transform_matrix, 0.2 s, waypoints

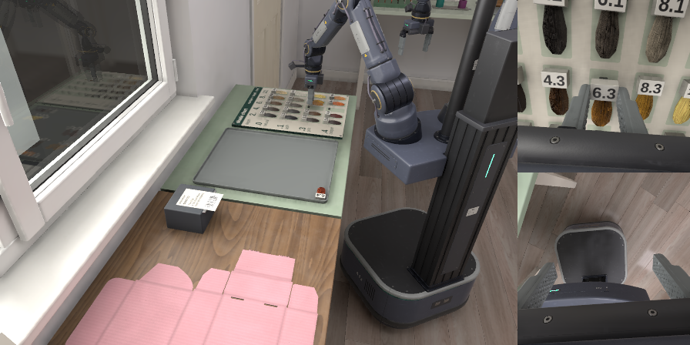R 361 -109 241, 0 0 -100, 0 -100 0, 110. L 454 294 48, -1 0 -100, 82 -57 -1, 29. Base. Camera -992 1068 815, 77 -29 -58, -35 -94 0
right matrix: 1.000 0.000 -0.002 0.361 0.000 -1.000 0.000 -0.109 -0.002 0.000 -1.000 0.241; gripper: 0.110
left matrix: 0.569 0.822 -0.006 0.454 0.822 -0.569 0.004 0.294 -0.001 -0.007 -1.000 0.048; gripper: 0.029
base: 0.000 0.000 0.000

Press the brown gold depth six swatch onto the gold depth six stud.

right matrix: 1.000 0.000 -0.003 0.361 0.000 -1.000 0.001 -0.109 -0.003 -0.001 -1.000 0.241
left matrix: 0.568 0.823 -0.007 0.454 0.823 -0.568 0.004 0.294 0.000 -0.008 -1.000 0.048; gripper: 0.020
